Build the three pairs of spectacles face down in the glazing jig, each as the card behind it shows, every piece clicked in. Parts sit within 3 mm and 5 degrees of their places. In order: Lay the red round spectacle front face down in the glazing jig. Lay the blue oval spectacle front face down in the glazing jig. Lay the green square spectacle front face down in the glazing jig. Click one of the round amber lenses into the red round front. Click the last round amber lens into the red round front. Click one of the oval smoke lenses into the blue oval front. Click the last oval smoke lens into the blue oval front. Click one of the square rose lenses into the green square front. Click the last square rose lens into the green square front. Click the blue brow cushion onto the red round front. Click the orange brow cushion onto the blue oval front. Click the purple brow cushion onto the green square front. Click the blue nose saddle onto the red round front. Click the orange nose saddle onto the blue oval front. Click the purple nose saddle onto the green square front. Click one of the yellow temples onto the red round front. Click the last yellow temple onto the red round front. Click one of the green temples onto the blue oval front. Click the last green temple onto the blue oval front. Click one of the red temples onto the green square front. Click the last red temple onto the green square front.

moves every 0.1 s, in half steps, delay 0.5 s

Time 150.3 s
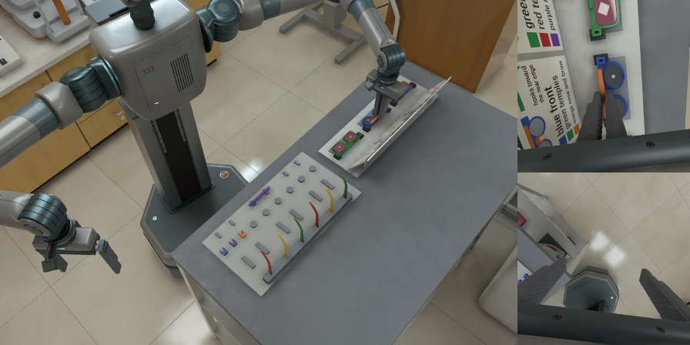C555 R377763370501600500400501505128e299712402 L585818537500600500427500568006e549731612

L498514501
L498514501
L498514501
hold
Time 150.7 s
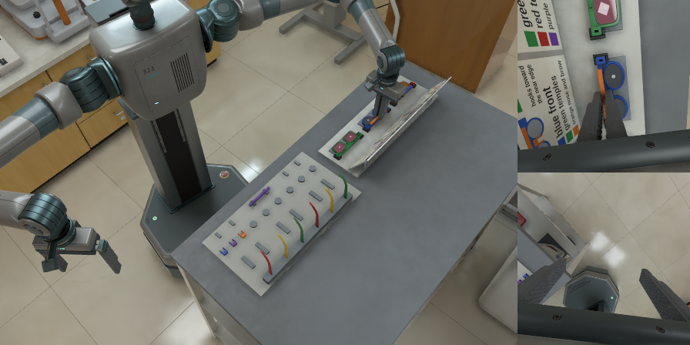C555 R377763370501600500400501505128e299712402 L585819537500600500427500568006e549731612

L498506501
L498498501
L498496501
hold
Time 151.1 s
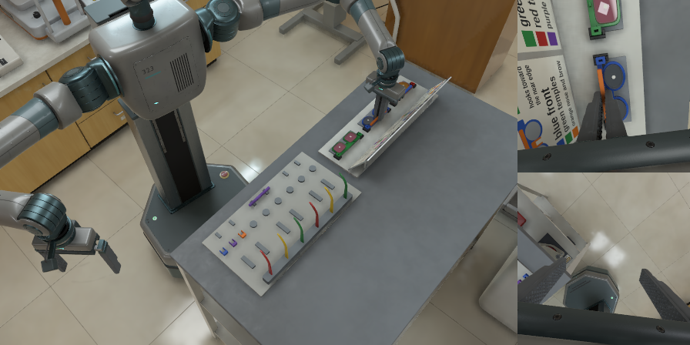C555 R377763370501600500400501505128e299712402 L585820537500600500427500568006e549731611

hold
hold
L498502501
L498508501e506494494
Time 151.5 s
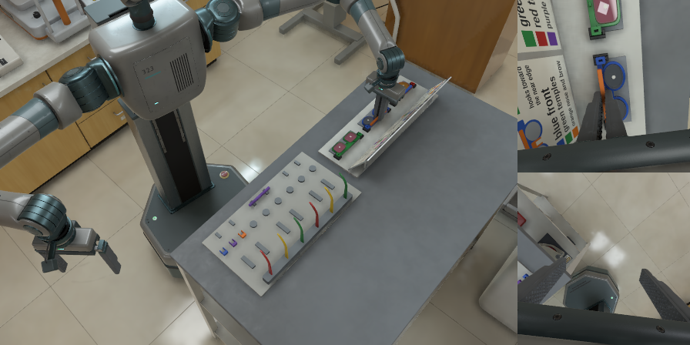C555 R377763370501600500400501505128e300712401 L585820537500600500427500568006e549732611

L498516501e503498493
L498522501
L499524503
L499522503
L499510503
